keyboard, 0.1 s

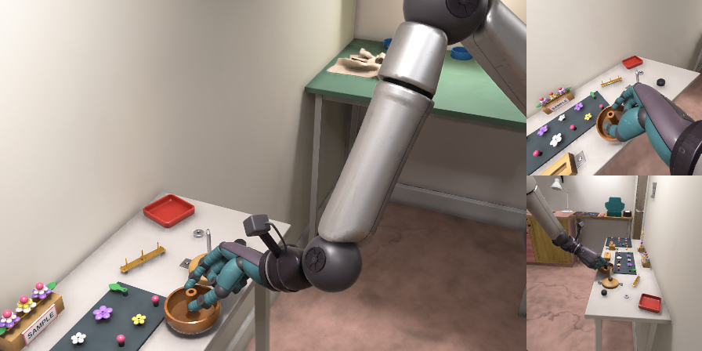R -104 589 647, -76 63 -18, -23 0 97, 19, tips 15 23 124, 15 71 126, 7 44 66, -10 41 59, -22 40 54. Camera 640, 0 51 86, 100 0 0

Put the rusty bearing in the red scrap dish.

-
